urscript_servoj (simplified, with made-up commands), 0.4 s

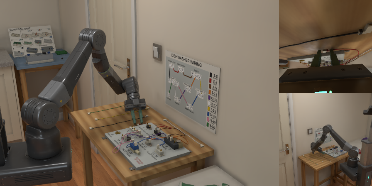R joints -43 60 79 -33 79 150, 520 194 17, 1 -73 -69, 100 2 0, 26. Torso joints 462. Base. Camera 215 -1306 723, 19 92 -34, 98 -21 -1
servoj([-0.7566, 1.0467, 1.3721, -0.5811, 1.3779, 2.6175])
rq_move(195)
set_torso([0.462])
set_base([0.000, 0.000, 0.0000])

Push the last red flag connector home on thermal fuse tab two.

rq_move(255)
